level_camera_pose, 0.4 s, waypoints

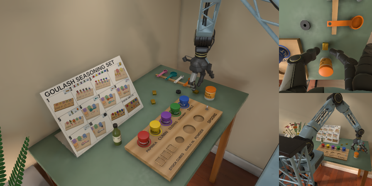R 296 632 953, 0 100 0, 69 -1 72, 29, tips 0 -30 175, 30 123 159, 0 23 177, -30 123 159. Camera 686, -3 58 82, 100 5 0
R574658488500600500569499572029t500500500i500500500m500500500r500500500

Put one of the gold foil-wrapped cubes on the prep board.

R574661488500600500569499572033i500503497m500504501r500502498
